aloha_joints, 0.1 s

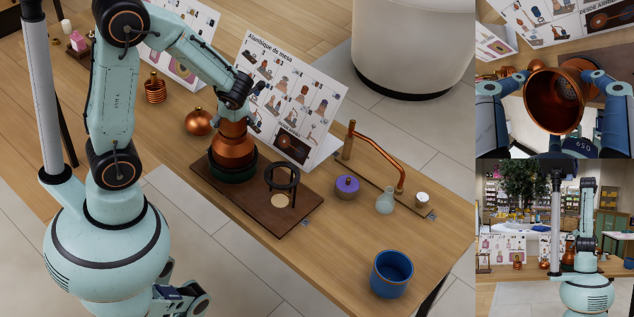R joints 24 -1 136 59 42 60, 358 -16 233, 36 42 -83, -53 -64 -55, 89, tips 0 -50 146, 45 28 146, -47 28 147. Torso joints 245. Base. Camera -460 -861 1307, 48 48 -73, 71 -71 0
[0.411, -0.026, 2.370, 1.030, 0.740, 1.048, 0.63, 0.000, -0.050, 0.146, 0.045, 0.028, 0.146, -0.047, 0.028, 0.147, 0.245, 0.000, 0.000, 0.000]

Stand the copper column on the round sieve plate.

[0.410, -0.014, 2.375, 1.046, 0.731, 1.027, 0.52, 0.000, -0.039, 0.145, 0.019, 0.019, 0.141, -0.021, 0.018, 0.143, 0.245, 0.000, 0.000, 0.000]
